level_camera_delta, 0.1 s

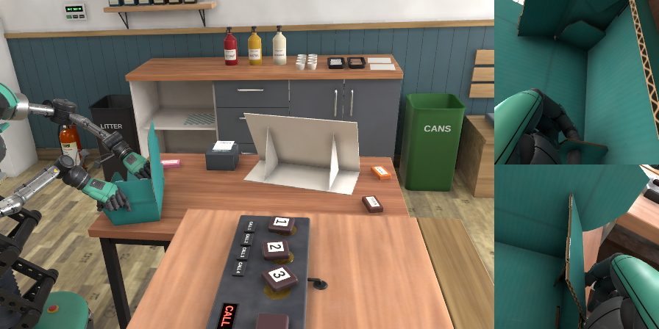R -472 749 1286, 11 97 23, 98 -7 -18, 66, tips 14 -14 122, 14 90 127, 6 44 75, -10 40 67, -21 39 60. L -407 781 1500, 49 87 7, -49 21 85, 0, tips 13 -35 106, 20 -49 107, 6 -46 60, -10 -43 56, -22 -42 51. Base. Camera 814, -2 43 90, 100 5 0

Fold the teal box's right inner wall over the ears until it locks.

R517499504500498502501t501502501i503504500m500500500r500500500l500500500 L497526500500501503500t507487491i504518485m500501502r500500500l501500500 B500500500
